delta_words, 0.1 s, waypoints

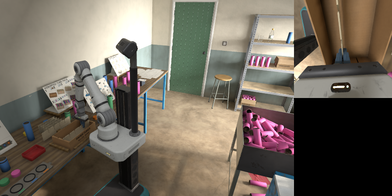R -568 977 1425, 0 100 0, -92 0 40, 2. Base. Camera 1057, 1 43 90, 100 -1 0

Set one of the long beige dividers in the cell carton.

R down 19 tipaway 0 close 2 B500500500
